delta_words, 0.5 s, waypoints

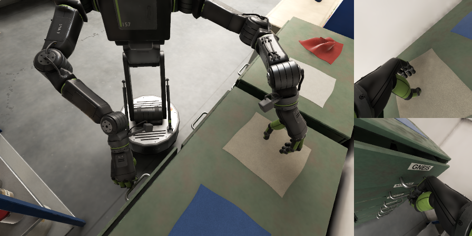R -105 686 193, 14 98 -11, 15 -13 -98, 0, tips 13 40 123, 22 48 125, 4 49 124, -12 51 122, -28 53 109. L 347 519 268, -6 100 -5, -70 0 72, 45, tips 15 -17 124, 21 -76 125, 4 -77 125, -12 -77 122, -28 -79 109. Camera 683, 5 83 56, 100 -6 0

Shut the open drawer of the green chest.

R right 13 up 2 near 9 ccw 1t501503499i500502500m500502501r500500500l501501500 L right 1 near 1 tipaway 0 open 1t500500500i500500500m500500500r500500500l500500500
